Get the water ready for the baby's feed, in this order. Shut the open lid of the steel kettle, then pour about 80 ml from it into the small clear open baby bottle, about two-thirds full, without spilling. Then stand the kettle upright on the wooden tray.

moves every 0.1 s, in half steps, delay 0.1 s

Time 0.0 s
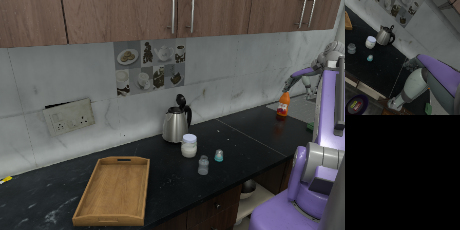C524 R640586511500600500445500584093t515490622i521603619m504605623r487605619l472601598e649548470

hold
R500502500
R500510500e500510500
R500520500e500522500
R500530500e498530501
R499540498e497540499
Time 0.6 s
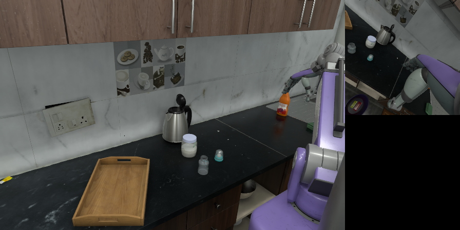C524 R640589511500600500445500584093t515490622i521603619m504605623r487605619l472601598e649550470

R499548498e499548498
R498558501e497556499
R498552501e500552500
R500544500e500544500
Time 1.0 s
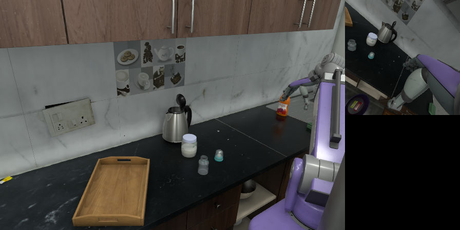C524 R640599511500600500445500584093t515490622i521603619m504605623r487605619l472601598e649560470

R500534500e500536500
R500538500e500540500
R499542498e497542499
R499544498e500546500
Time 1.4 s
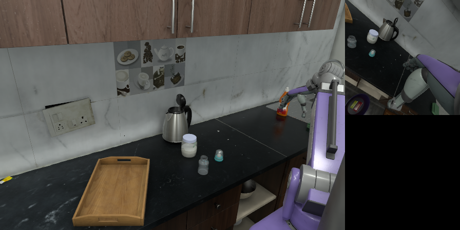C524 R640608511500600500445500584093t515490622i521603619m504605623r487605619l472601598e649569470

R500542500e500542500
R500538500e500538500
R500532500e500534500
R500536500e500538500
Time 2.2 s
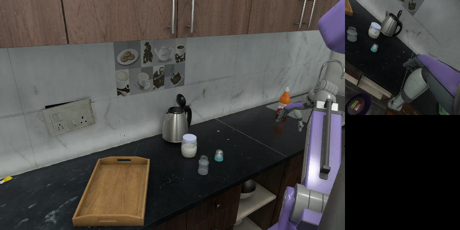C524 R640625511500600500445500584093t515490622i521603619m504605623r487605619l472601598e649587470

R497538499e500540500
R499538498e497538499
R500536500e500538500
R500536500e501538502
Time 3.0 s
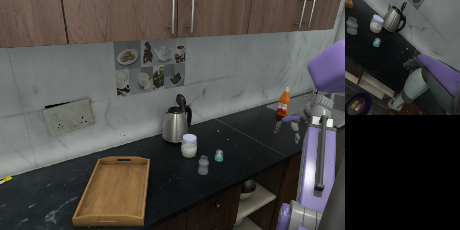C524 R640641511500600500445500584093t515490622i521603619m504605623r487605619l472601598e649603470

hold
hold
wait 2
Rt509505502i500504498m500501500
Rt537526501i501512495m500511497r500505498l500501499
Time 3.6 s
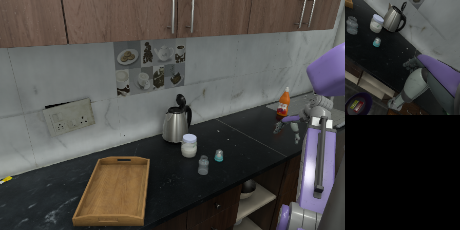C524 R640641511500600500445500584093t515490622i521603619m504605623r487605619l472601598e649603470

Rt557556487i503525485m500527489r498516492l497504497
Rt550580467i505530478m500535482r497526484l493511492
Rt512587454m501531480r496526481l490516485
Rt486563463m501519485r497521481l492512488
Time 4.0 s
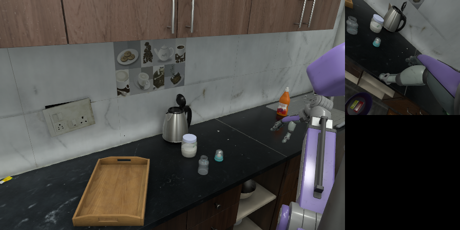C524 R640641511500600500445500584074t573539612i524627606m504630614r486620612l469606596e649603470

Rt484530482i501503497m500509491
Rt489509497i500498501m500502497
Rt497502500i499484511m500492507r499500500l500499500
Rt500498502i498466515m500470517r501481514l501492507
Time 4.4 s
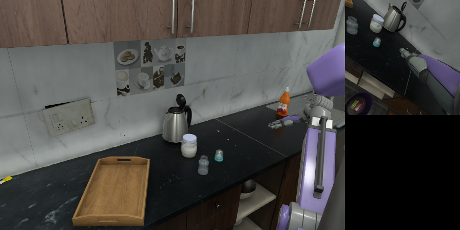C524 R640641511500600500445500584028t563599576i526637596m504649599r483641594l461618584e649603470

Rt501497503i498462511m500454517r503460519l503478513
Rt501497502i498468504m500456509r503453514l505469512
Rt502497501m500474502l505470505
Ri499491499m500489499l503479500
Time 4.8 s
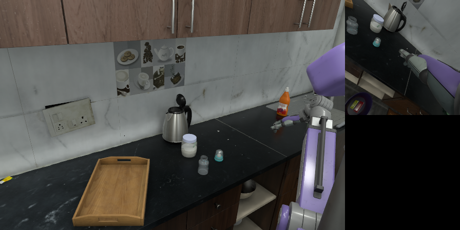C524 R640641511500600500445500584000t562597579i524597611m504605617r485605612l464598596e649603470

Rm500495499r501493498l501490499
Rl500495500
R488498508499500504500
R471496520497502509500r500499500
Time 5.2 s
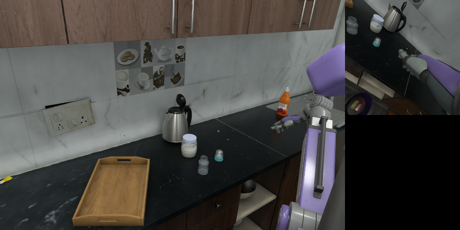C524 R640641511500600500445500584000t564595579i523589610m505593616r486588611l467578596e649603470

R450492535497504516500
R433490546495506523500
R421486554494506527500
R416486558494506529500
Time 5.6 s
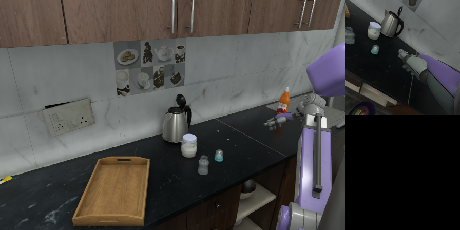C524 R630640518489599497447497585000t564595579i523589610m505593616r486587611l467576596e645603477

R414486561495506531500
R414484561495506531500
R414482561495506531500
R414484561493506530500
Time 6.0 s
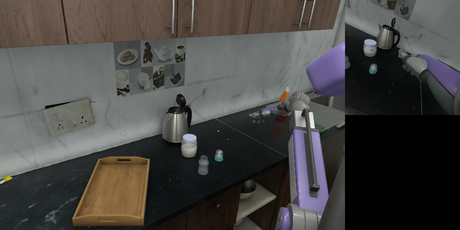C524 R611637530469595493452491587000t564595579i523589610m505593616r486587611l467576596e638603489

R414484561493506530500
R414482561493506532500
R416482560493508532500
R415482563493508532500
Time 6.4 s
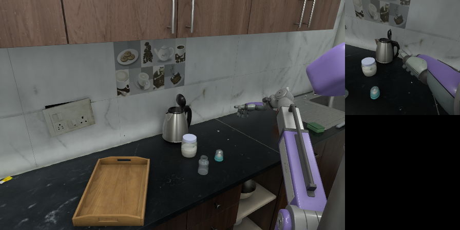C524 R593633543450586489458487590000t564595579i523589610m505593616r486587611l467576596e629605502

R416482560493506532500
R415482563493506532500
R417482562493508530500
R417480562491508530500
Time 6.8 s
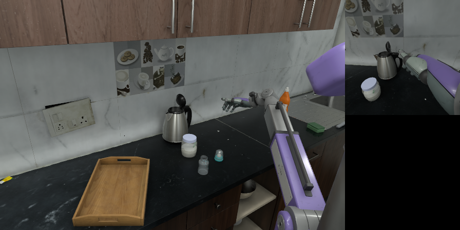C524 R576630554434574486464484592000t564595579i523589610m505593616r486587611l467576596e619608515

R417478562491508532500
R417480562493506532500
R417480562493506532500
R419480563491508530500
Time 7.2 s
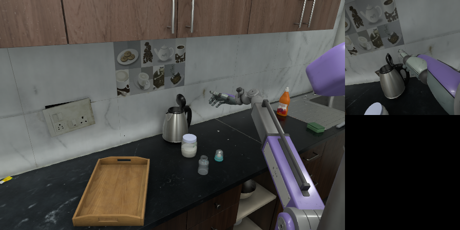C524 R556625569418555485472484595000t564595579i523589610m505593616r486587611l467576596e607612527

R417480564489508531500
R419478563491506532500
R423480560491506530500
R430482556492506528500
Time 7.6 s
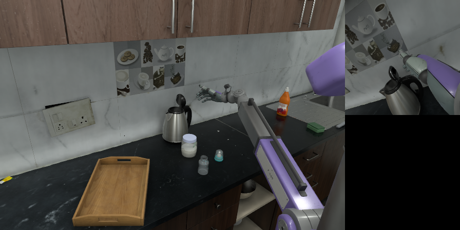C524 R540621581409538485478486596000t564595579i523589610m505593616r486587611l467576596e594616540

R445484545495506523500
R460488532495504516500
R478492515497504509500
R491494505
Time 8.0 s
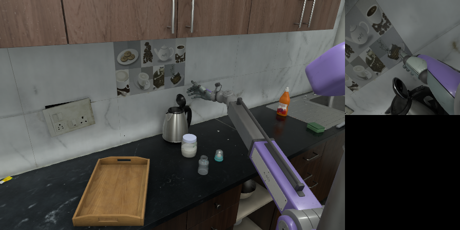C524 R525617593403519486483488598000t564595579i523589610m505593616r486587611l467576596e583619549

hold
hold
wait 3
R503496497
R503494497
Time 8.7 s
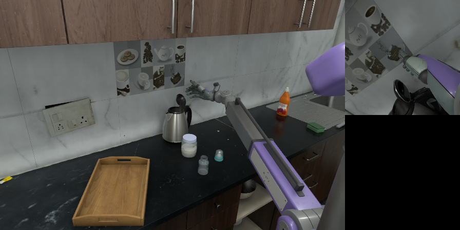C524 R524616593402517487485488598000t564595579i523589610m505593616r486587611l467576596e582619549

hold
hold
R486500483
R471504469
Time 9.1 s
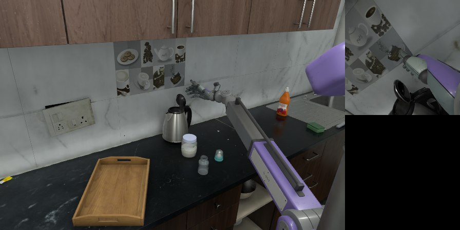C524 R524616593402518487485488598000t564595579i523589610m505593616r486587611l467576596e582619549

R463506461
R463506463
R466504467
R471506469
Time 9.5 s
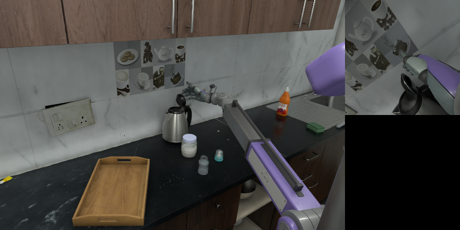C524 R518617588402517487485488598000t564595579i523589610m505593616r486587611l467576596e576620542

R472506471
R472506471
R475504472
R478504476
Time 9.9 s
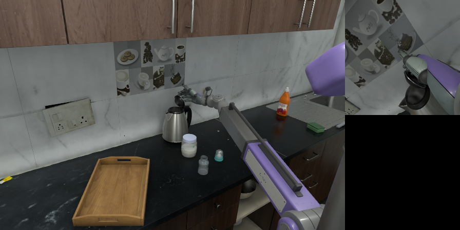C524 R511619581402517487485488598000t564595579i523589610m505593616r486587611l467576596e571622537

R487502485
hold
hold
hold
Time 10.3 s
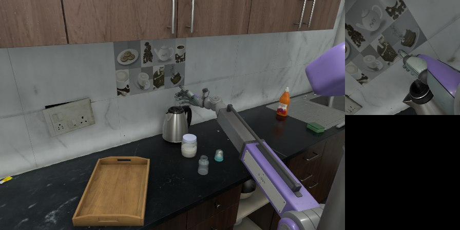C524 R507620578402518487485488598000t564595579i523589610m505593616r486587611l467576596e568623534

R516496512
R534494527
R552492544
R564494557
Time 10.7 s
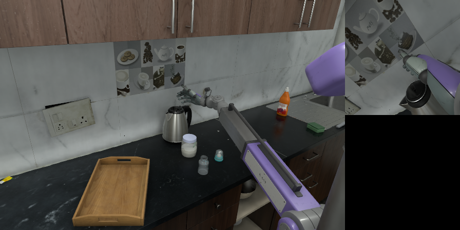C524 R512619582402517487485488598000t564595579i523589610m505593616r486587611l467576596e571622536

R569504566497500503500
R568518569494500508500
R551546563490500514500
R537572558483502518500
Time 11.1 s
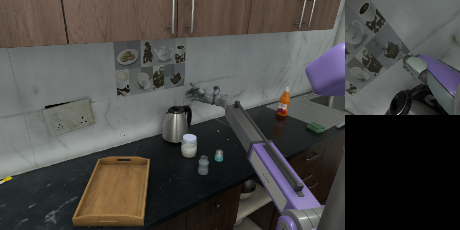C524 R524621594402515486485490598000t564595579i523589610m505593616r486587611l467576596e582624550

R523590547479502521500
R518592536480500523500
R509590520481500521500
R500584506483500518500
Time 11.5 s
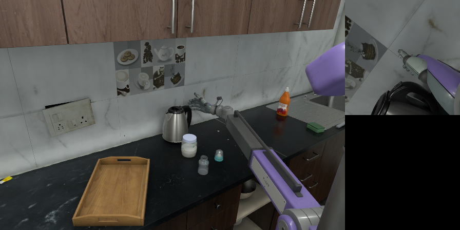C524 R530640606401496486486502599000t564595579i523589610m505593616r486587611l467576596e587643559

R496564495487500512500
R496544495492500509500
R499520496495502504500
hold
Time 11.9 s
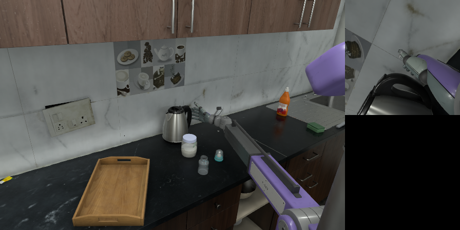C524 R530652606402486486485509598000t564595579i523589610m505593616r486587611l467576596e586659560

R501498497500500500500
hold
hold
R486496494i500489498m500488498r501489498l502491498
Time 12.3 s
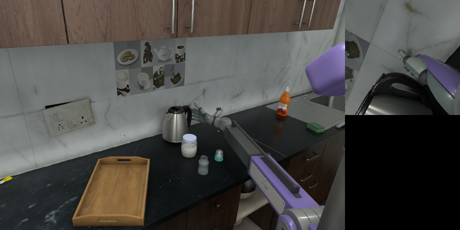C524 R529653606402486487485510598000t564595579i523589610m505593616r486587611l467576596e586660559

R472496490i499485497m500483497r501484497l502487497
R462496487500502500500i499485497m500483496r501484496l502488497
R459496484i499486495m500484495r501485495l500502501
R463496482i500487494m500485493r501486494
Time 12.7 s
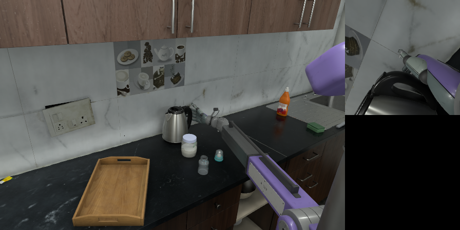C524 R524653604402486488486510599000t564595579i522573607m505576612r488571607l469566594e582660558

R472498486i500497499m500497499r500497499l500497499
R487498492t499501500i500497498m500497498r500497498l500496499
R496498495t497502500i500496498m500496498r500497498
R509496489t495503500i500495497m500495497l501496499
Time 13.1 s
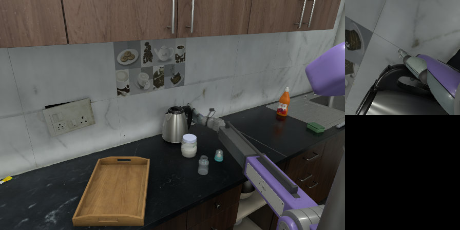C524 R519653602402486488486510599000t564596579i522565603m505567609r488563604l469566594e576660556

R519496479t494503499i500495497m500495496r500495497
R523498474i500496497m500495496r500496497l501496499
R523498472t497501499l500497499
R522498470t497501499i500498498r500498498
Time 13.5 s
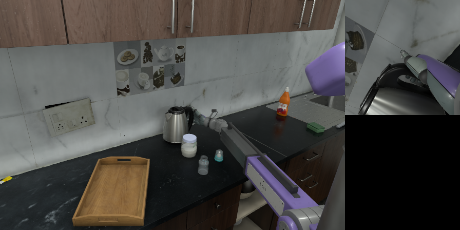C524 R521653599402486488486510599000t558599579i522559600m504561604r488557601l470564594e579660552

R522498470i500498498m500498498r500498499
R520498471t498501500r500499499
R518496469r500499499l500499500
R517496467t499500500
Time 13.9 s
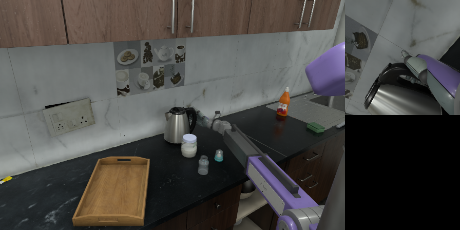C524 R526653592402486488486510599000t555600578i522557597m504557602r488555599l469563594e583660546

R514498466t501500500
R513498467t502499500
R510498465t504499501
R508498466t504498501
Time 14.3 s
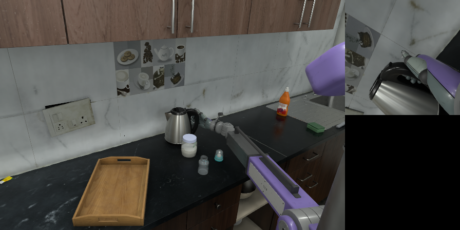C524 R529653586402486488486510599000t556600578i522557597m504557601r488554598l470563594e586660540

R507498468t504498501
R502498480l500499500
Rt503499500
hold
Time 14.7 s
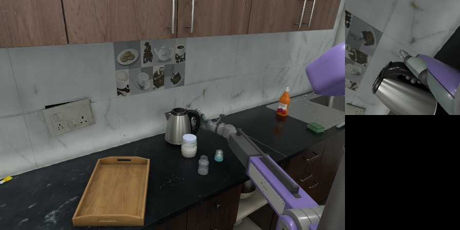C524 R530653581402486488486510599000t560598579i522556597m505557601r488554598l470563594e587660535

Rt502499500
hold
R499496496i500499499m500499499r500499499l500498499
R496496495i500498499m500498498r500498499l500497499
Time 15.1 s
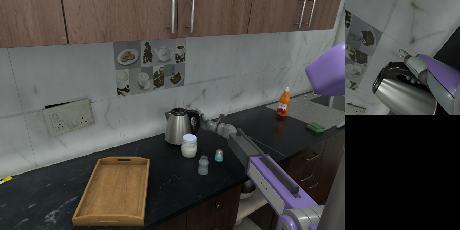C524 R530653581402486488486510599000t562597579i522556597m505557601r488554598l470563594e587660535

R496496493t498501500i500498498r500498498
R493498492t496502500i500497497m501497497r500497497l500497498
R494498494t495502499i500497497m501496496r500497497l500496498
R494498495t495502499i499497497r500497497
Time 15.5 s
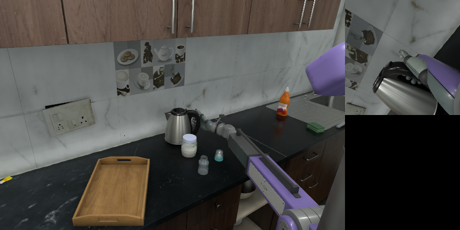C524 R529653580402486488486510599000t560598579i522554595m505554599r488552595l471560592e586659534

Ri499497497m499497496r500498497
Rt497501499i500497497m500497496r501498497l500498499
R499496496i500497497m500497496r501498497
Ri500497497m500497496r500498497l500498499
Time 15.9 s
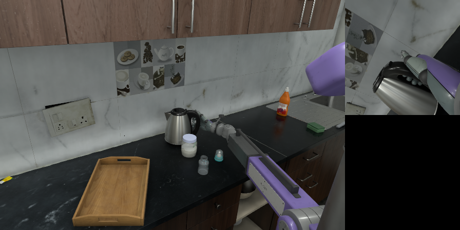C524 R529653580402486487486510599000t556599578i522551592m505550594r488549592l470557590e586660534

Ri500498497m500498496r500498497
Ri500498496m500498496r500498497l500498499
Ri500498496m500498496r500498497
Rm500498496r500498497
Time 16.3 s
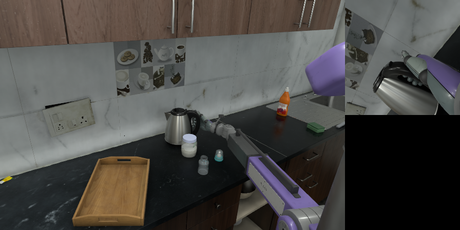C524 R529653580402486487486510599000t554600577i522549589m505547589r489546588l470555589e586659533

Ri500498496m500498496r500498497l500498499
Rm500498496r500498497
Rm500498496r500498497
Ri500498496m500499496r500498497l501499499
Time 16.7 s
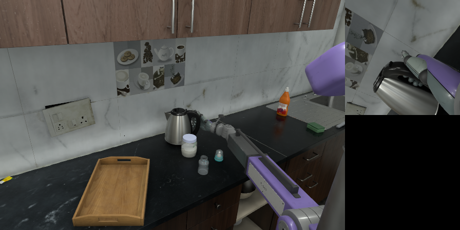C524 R528653580402486487486510598000t554600577i522548588m505545584r489544585l470553588e585659533

Rm500499496r500498497l501499499
R504496499m500499496r500499497
R504490499501502504500i500498496m500499496r500499497l500498499
R504484499502502506500m500499496r500499497
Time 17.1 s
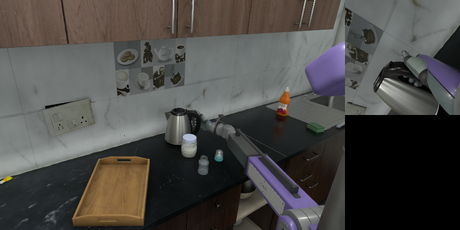C524 R528653580402486487486510599000t554600577i522547586m505543582r489542581l471552587e585659533

R506480498504500507500m500499496r500499497l500498499
R506476498504500507500i500498496m500499496r500499497l500499499
R506472498506500511500m500499496r500499497l500499499
R503466497506500513500m500499496r500499497l500499499
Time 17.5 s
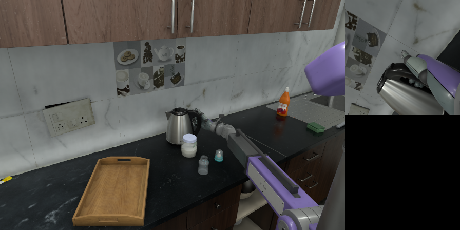C524 R529649580403481487486506599000t554600577i521547587m505541580r489540579l471548584e586659533

R503458497507502517500m500499496r500499497l500499499
R501446496508502518500m500499496r500499497l500499499
R501440496505500517500r500499497l500499499
R501438497504500513500m500499496r500499497l500499498
